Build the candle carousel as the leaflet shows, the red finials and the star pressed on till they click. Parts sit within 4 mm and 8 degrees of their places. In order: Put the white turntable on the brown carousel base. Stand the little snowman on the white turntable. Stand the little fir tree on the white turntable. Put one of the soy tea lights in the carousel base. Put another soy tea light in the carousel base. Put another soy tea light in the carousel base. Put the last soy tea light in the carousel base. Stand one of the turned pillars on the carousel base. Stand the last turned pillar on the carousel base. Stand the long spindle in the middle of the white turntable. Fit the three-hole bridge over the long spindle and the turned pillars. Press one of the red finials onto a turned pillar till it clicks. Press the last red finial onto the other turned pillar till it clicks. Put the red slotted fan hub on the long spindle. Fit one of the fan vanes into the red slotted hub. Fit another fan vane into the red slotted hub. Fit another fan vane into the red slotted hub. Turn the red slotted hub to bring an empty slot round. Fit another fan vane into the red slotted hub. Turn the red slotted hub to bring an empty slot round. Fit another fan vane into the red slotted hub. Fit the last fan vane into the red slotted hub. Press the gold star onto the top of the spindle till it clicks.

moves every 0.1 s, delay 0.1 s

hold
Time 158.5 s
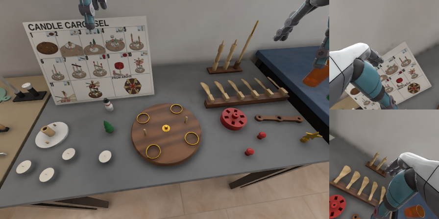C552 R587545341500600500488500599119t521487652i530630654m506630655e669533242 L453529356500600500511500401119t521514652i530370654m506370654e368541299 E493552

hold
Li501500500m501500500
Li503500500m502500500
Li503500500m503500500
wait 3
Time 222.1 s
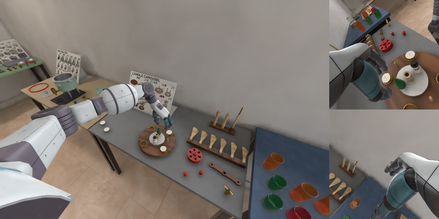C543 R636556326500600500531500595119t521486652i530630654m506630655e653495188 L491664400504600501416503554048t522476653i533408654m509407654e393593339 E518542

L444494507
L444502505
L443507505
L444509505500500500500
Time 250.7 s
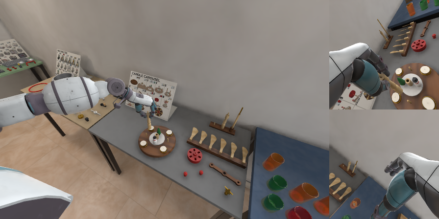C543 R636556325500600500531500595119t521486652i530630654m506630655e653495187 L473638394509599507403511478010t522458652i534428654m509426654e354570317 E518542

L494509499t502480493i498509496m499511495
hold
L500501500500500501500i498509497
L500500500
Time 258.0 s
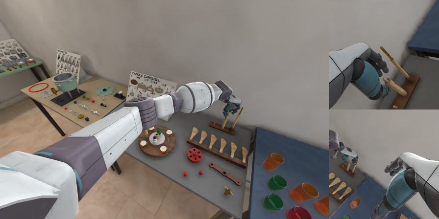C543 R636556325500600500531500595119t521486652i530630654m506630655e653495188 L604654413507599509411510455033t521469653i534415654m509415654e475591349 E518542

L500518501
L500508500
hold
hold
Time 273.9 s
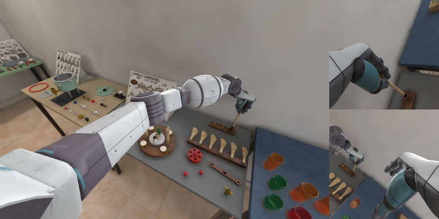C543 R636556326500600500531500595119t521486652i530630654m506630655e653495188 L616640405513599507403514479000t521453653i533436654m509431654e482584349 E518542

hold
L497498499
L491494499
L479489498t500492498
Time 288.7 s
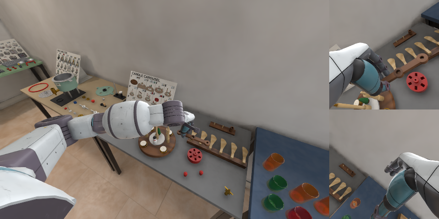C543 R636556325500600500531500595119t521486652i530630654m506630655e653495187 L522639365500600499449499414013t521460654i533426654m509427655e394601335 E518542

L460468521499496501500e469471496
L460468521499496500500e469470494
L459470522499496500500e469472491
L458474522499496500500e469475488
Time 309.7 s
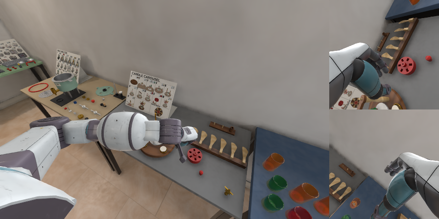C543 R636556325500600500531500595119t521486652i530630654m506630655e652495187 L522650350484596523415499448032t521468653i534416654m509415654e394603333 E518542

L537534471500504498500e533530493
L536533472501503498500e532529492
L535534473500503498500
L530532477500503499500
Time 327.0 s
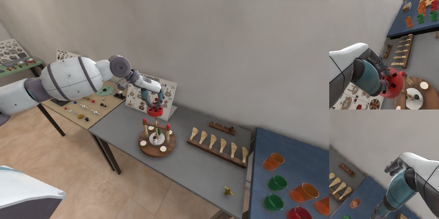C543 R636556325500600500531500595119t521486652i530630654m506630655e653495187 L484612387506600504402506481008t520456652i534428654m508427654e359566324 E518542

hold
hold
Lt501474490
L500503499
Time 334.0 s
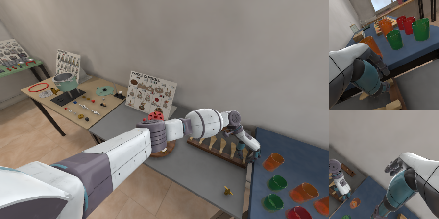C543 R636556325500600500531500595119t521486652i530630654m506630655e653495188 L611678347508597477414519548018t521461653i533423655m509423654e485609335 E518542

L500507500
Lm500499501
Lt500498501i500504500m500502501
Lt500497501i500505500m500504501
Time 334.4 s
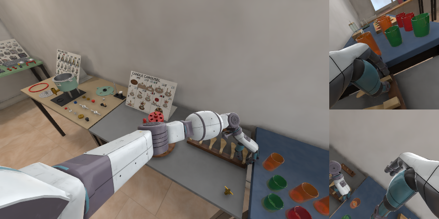C543 R636556326500600500531500595119t521486652i530630654m506630655e653495188 L611681347509597478414519548017t521460653i533423655m509423654e486610334 E518542

Lt500496500i500505500m500505500
Lt500497500i500502500m500502500
Lt501487496i499506498m500505497
Lt503476491i498511495m499510494
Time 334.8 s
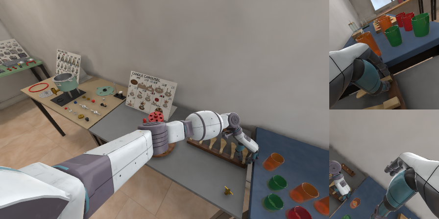C543 R636556326500600500531500595119t521486652i530630654m506630655e653495188 L611681347508597478414518548012t521459654i534427655m509427655e486610334 E518542

Lt504469488i497515494m499513493
Lt504470488m499514494
L501499499t504470488i498516494m499514494
L501491499t504470487m499514493
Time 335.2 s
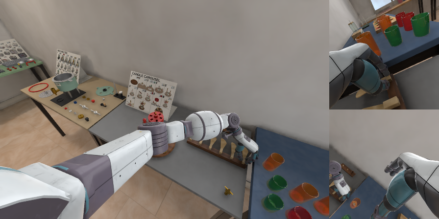C543 R636556325500600500531500595119t521486652i530630654m506630655e653495188 L611681347508597478414518548008t521456653i533428654m509428654e486610334 E518542

L501484500t503472489i498515495m499513494
L500479500t503478492i497511496m499510495
L500484499t503476491i497512495m499511495
Lt503477491m499510495
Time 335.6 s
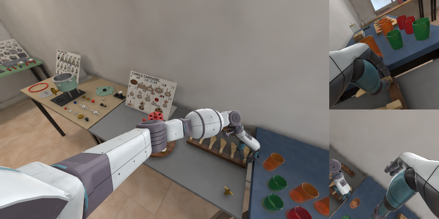C543 R636556325500600500531500595119t521486652i530630654m506630655e652495187 L611677347508597478414518548008t521456653i534428655m509428654e484608335 E518542

Lt502482493i499510496m500508496
hold
Lt502480493m500509496
Lt503479493
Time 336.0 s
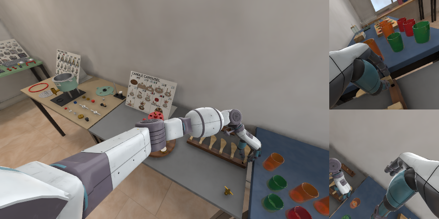C543 R636556325500600500531500595119t521486652i530630654m506630655e653495188 L611674347508597478414518548008t521457653i534428654m509428654e484608336 E518542

L499499500t503478493
L494494501500498500500e489497507
L487489504500495500500
L472483510500490500500t503477491i497512495m499510495
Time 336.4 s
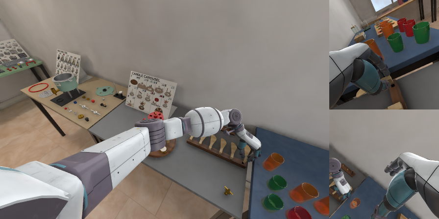C543 R636556325500600500531500595119t521486652i530630654m506630655e652495188 L610673347509597478414518547008t522456653i534428654m509427654e482607337 E518542

L460479512500485500500t502478492i497511496
L452476515500482501500t503477491e429493518
L450476514500482501500t503474490i498514495m499512495
L451476515500482500500t504471488i498515494m499513494
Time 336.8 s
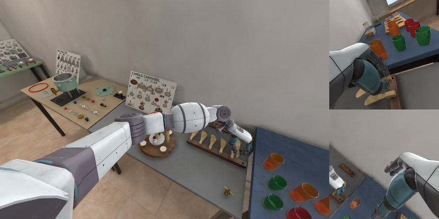C543 R636556325500600500531500595119t521486652i530630654m506630655e653495187 L596665352512597481406517530008t522456653i533428654m509428654e459606344 E518542

L452477514500482500500t504470487i497516493m498514493
L452477514500482501500i497516494
L451476515500482501500e442482501
L451477515499482501500
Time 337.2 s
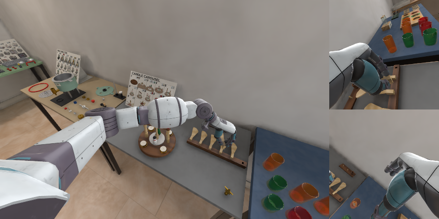C543 R636556325500600500531500595119t521486652i530630654m506630655e653495187 L575654358516598486401516504008t521456652i533428654m508428654e431601347 E518542

L451477515499482501500
L451478514499482501500
L451477515500482501500
L452477515500481502500
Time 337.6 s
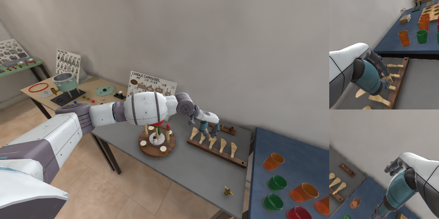C543 R636556325500600500531500595119t521486652i530630654m506630655e653495187 L557646364518598489403515480008t521456652i534428654m508427654e408595345 E518542

L452477514500481502500e457484487
L452477514500482502500
L451477515500482502500
L451478515499482501500
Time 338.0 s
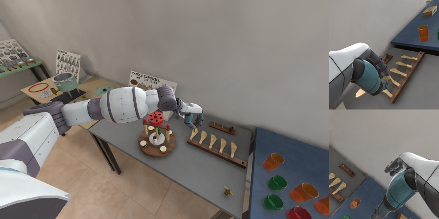C543 R636556325500600500531500595119t521487652i530630654m506630655e653495187 L537636370518598494412514454008t521456652i534428654m508427654e389588339 E518542

L452478515499482501500
L452477515499482502500
L452478515500481502500e469479484
L451479515500481502500
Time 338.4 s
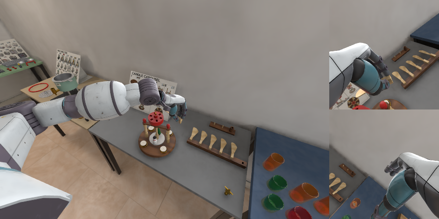C543 R636556325500600500531500595119t521486652i530630654m506630655e653495187 L514625378518598499429512430008t521456652i534428654m508427654e374582331 E518542

L451480515499481502500
L450484515499481502500
L451490515499482501500
L455503514499483501500t503471488i497517493m500513494
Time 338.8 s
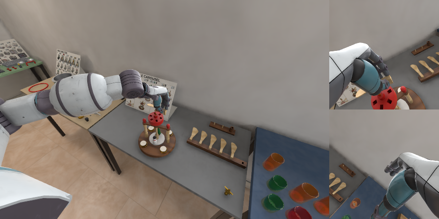C543 R636556325500600500531500595119t521486652i530630654m506630655e653495187 L492616385516599503452510413008t521456652i534428654m508427654e361573323 E518542

L461513512499485502500
L474519508500490502500t503474490i497515494m500512495e490496490
L487518505500495501500t502477491i498513495m499510495
L496511502t502479492
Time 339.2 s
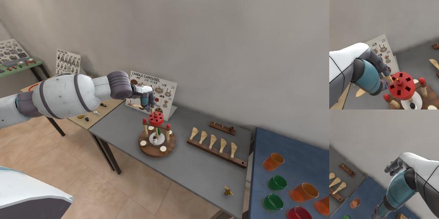C543 R636556325500600500531500595119t521486652i530630654m506630655e653495187 L476620390514599505471509405008t521456652i533428654m509427654e354570316 E518542

L499504501t502481493i498511496m499509496
hold
Lt502479493i498512496
hold
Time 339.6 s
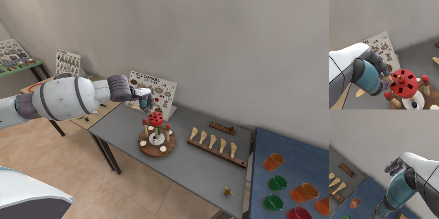C543 R636556325500600500531500595119t521486652i530630654m506630655e652495187 L475623390514599505472509404008t521456652i533428654m509427654e353570316 E518542

hold
hold
hold
hold
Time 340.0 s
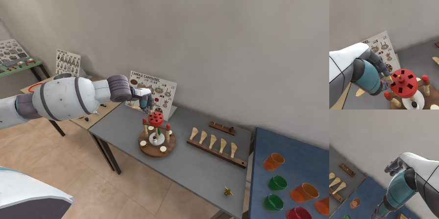C543 R636556325500600500531500595119t521486652i530630654m506630655e653495187 L475623390514599505472509404008t521457653i534428654m509427654e353570316 E518542

L501504500499499500500
L502508500499498499500
L501510500
L500509500
L500509500
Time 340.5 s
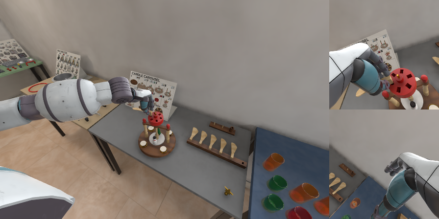C543 R636556325500600500531500595119t521486652i530630654m506630655e653495187 L475625390514599504474508404008t521457653i534428654m509427654e354572316 E518542

L500509500
L500509500
L500507500
L500505500
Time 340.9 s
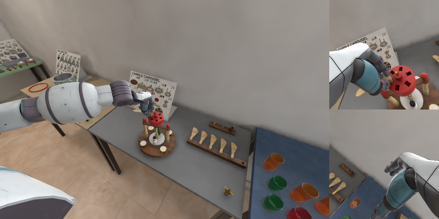C543 R636556325500600500531500595119t521486652i530630654m506630655e653495187 L475629390514599504474508404008t521457653i534428654m509427654e354573316 E518542

hold
Lt504478492
Lt504475490i497513495m499511495
Lt503480493i498510496m499509496
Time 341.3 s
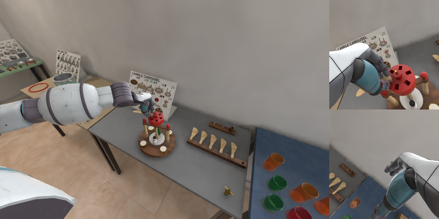C543 R636556325500600500531500595119t521486652i530630654m506630655e653495187 L475630390514599504474508404008t521456653i534428654m509427654e354573316 E518542

Lt501493498i499504499m500503499
Lt500501500i501500500m500499500
Li500499500
Lt500501500m500499500
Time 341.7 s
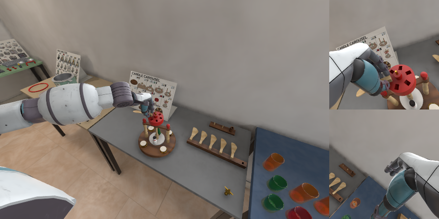C543 R636556325500600500531500595119t521486652i530630654m506630655e653495187 L475630390514599504474508404011t521458653i534427655m509426654e354573316 E518542

Li500499500m500499500
Lt500503500i500497500m500497500
Li500497500
Lt500504500
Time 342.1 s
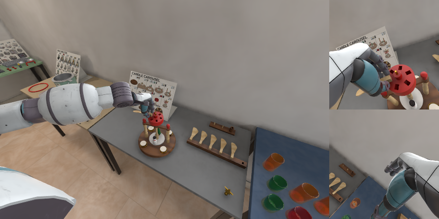C543 R636556325500600500531500595119t521486652i530630654m506630655e653495187 L475630390514599504474508404015t521459653i534425654m509424654e354573316 E518542

hold
hold
Lm500501500
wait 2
L500492500
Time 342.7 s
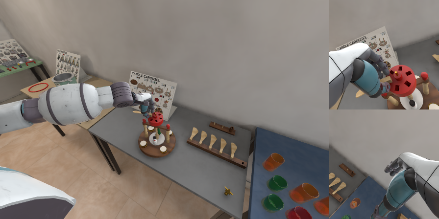C543 R636556325500600500531500595119t521486652i530630654m506630655e653495187 L475630390514599504474508404018t521462653i534424654m509423654e354573316 E518542

L502483500t501502501i500498500m500498500
L509476498500504500500i500497500m500497500
L519477494499508500500
L532485491499513500500
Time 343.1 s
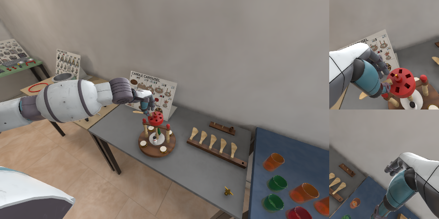C543 R636556325500600500531500595119t521486652i530630654m506630655e653495187 L476626390514599504473508404020t521463653i534423654m509423654e355572316 E518542

L541497489499517501500e520507519
L545507489499519501500e523510521
L546512489500520500500
L546519487499520500500
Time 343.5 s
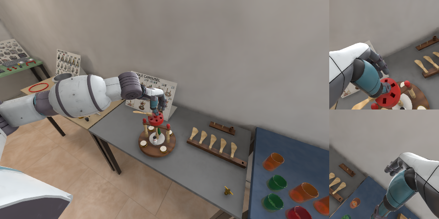C543 R636556326500600500531500595119t521487652i530630654m506630655e652494188 L490621386514599501454507412023t521464653i534421654m509421654e363575324 E518542

L545519487499520500500
L545519488500519500500
L546520487500519500500
L546520487500519500500e535512519
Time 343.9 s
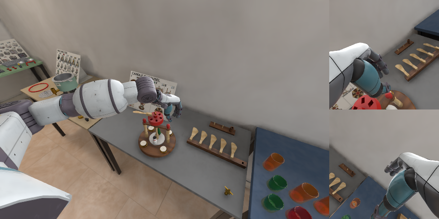C543 R636556325500600500531500595119t521486652i530630654m506630655e653495188 L512629380512599495428506431023t521464653i534421654m509421654e375582332 E518542

L546520488500520500500
L546520488499520500500
L546521487499519500500
L546520487500519500500
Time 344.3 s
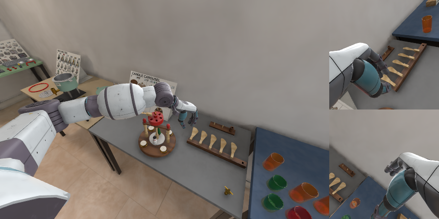C543 R636556326500600500531500595119t521486652i530630654m506630655e652494188 L531638374509599491411505455023t521464653i534421654m509421654e392588341 E518542

L546520487500519500500
L546520487500519500500e547509514
L546520487500519500500
L546520487500519500500
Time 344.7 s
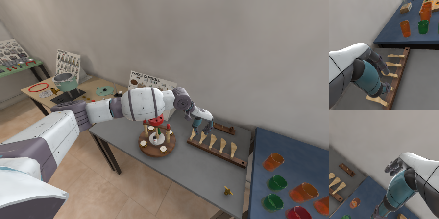C543 R636556325500600500531500595119t521486652i530630654m506630655e652495188 L551647368506599489402504482023t521464653i534421654m509421654e411593347 E518542

L546520487500519500500
L546520487501520500500
L546520487501520500500
L546521487501519501500
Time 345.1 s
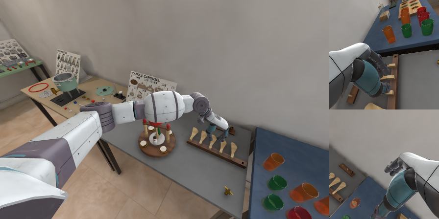C543 R636556325500600500531500595119t521486652i530630654m506630655e652495188 L567654363503599488400504507023t521464653i534421654m509421654e434597349 E518542

L546522486500519501500e562505496
L546522486501519500500e563504492
L542522488501517500500e561504488
L530520491501512500500e546504488
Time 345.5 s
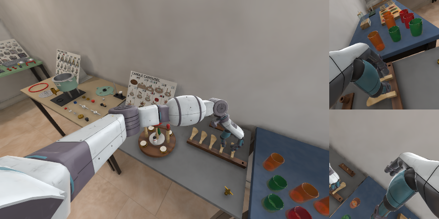C543 R636556325500600500531500595119t521486652i530630654m506630655e652495188 L587663358498599488406503535023t521464653i534421654m509421654e460600347 E518542

L517517494501507500500e528503492
L506510498501503500500e512502496
hold
hold
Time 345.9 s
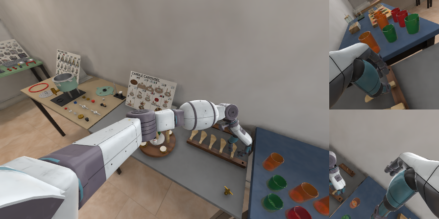C543 R636556326500600500531500595119t521486652i530630654m506630655e652495188 L598672354496599489413502550023t521464653i534421654m509421654e474602343 E518542

hold
L500506500
L500511500
L500518500
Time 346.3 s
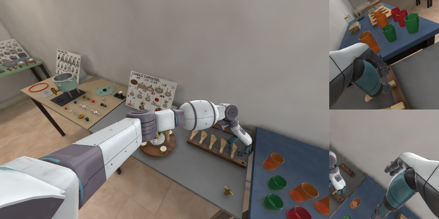C543 R636556326500600500531500595119t521486652i530630654m506630655e653495188 L598672355496599489413502550023t521464653i534421654m509421654e474602343 E518542

L500520500
L500519500
L500514500
L500507500500500500500
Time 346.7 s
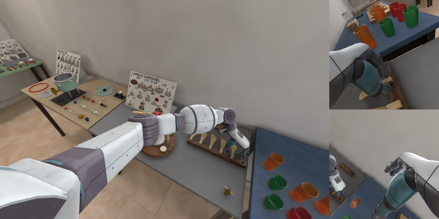C543 R636556326500600500531500595119t521486652i530630654m506630655e653495188 L598680354497599489413502550023t521464653i534421654m509421654e476605340 E518542

hold
hold
Lt500497500i500501500m500501500
Lt500494500i500505500m500505500
Lt500493500
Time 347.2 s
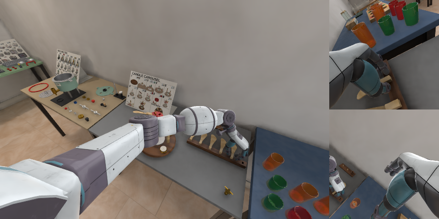C543 R636556326500600500531500595119t521486652i530630654m506630655e653495188 L598682354496599489413502550023t521464654i534421654m509421654e477606340 E518542

Lt500494500i500505500m500505500
Lt500494499i500505500m500505500
Lt501493498i499502499m499502499
Lt502481493i498507497m499507496
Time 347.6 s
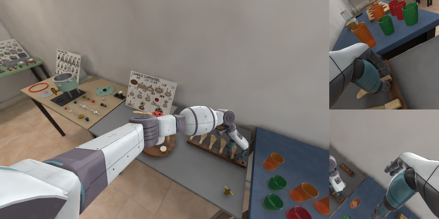C543 R636556326500600500531500595119t521486652i530630654m506630655e653495188 L598682354496599489413502550012t521459654i534426655m509426655e477606340 E518542

Lt503470488i497513495m499512494
L500499500t504469487i498515494m499514493
L501492500i498515494
L501485500t504469487i497515494m498515493
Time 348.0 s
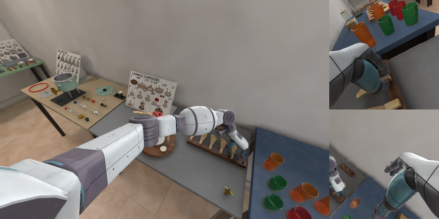C543 R636556326500600500531500595119t521486652i530630654m506630655e653495188 L598682354496599489413502550008t521455653i533427654m509427654e477606340 E518542

L500480500
L500482500e495491507
L500489500
hold
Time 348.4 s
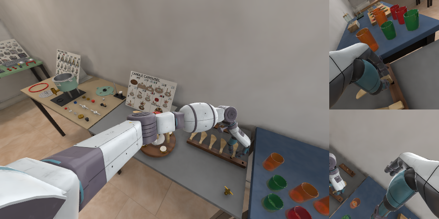C543 R636556326500600500531500595119t521486652i530630654m506630655e653495188 L598675354497599489413502550008t521455653i533427654m508427654e475603342 E518542

hold
hold
L495494502500499500500
L487488505500498500500
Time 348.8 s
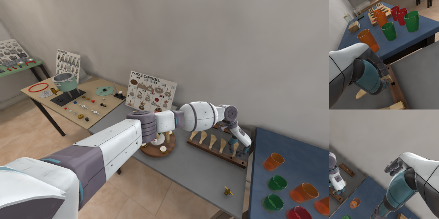C543 R636556325500600500531500595119t521486652i530630654m506630655e652495187 L598674354496599489413502550008t521455653i532427654m508427654e474603342 E518542

L473481510500496499500
L461478514500493499500
L454476517500492499500e444491513
L452475517499492499500e445489511
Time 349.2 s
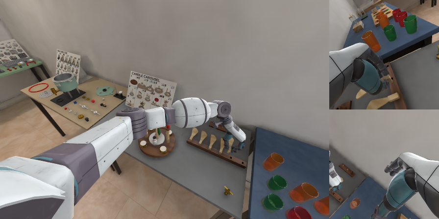C543 R636556325500600500531500595119t521486652i530630654m506630655e652495187 L588667358498599490410503544008t521455653i532427654m508427654e461601346 E518542

L452475517499492499500e446489507
L452476517499492500500t503469487e447490504
L453475517499492500500e449488502
L452476517499492500500e450488499
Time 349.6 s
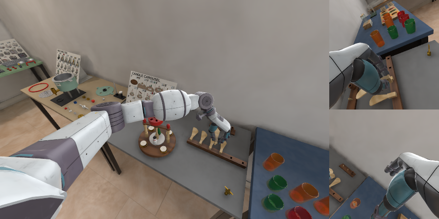C543 R636556325500600500531500595119t521486652i530630654m506630655e653495187 L568656365501599490406504533008t521455653i532427654m508427654e438596350 E518542

L452475518500492499500e451486497
L452476518500492500500e452486495
L452476517500491500500e454486494
L453476517500492500500e455485492
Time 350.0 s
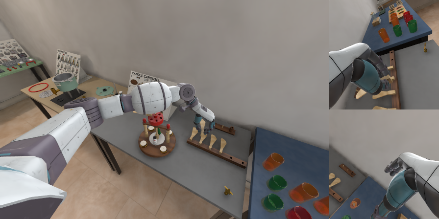C543 R636556326500600500531500595119t521486652i530630654m506630655e653495187 L548646373503599490402505521008t521455653i532427654m508427654e417591349 E518542

L453476517500492499500e456484490
L453476518500492499500e458483488
L451478518500492500500e459483487
L452477517500492500500e461483486
